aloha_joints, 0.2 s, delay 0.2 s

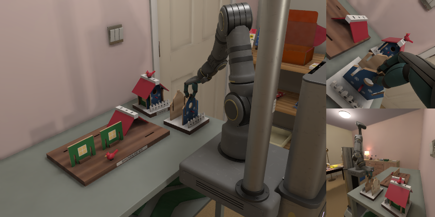R joints 23 13 -21 124 69 35 -101, 411 -195 137, 3 4 -100, 100 6 4, 1, tips 13 33 105, 18 47 105, 4 46 103. Torso joints 574. Base. Camera -310 777 688, 60 -66 -45, -75 -66 -3
[0.401, 0.233, -0.364, 2.170, 1.211, 0.617, -1.765, 0.01, 0.013, 0.033, 0.105, 0.018, 0.047, 0.105, 0.004, 0.046, 0.103, 0.574, 0.000, 0.000, 0.000]

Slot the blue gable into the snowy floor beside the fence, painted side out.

[0.398, 0.233, -0.364, 2.169, 1.205, 0.616, -1.757, 0.05, 0.013, 0.031, 0.105, 0.018, 0.049, 0.105, 0.003, 0.048, 0.104, 0.574, 0.000, 0.000, 0.000]
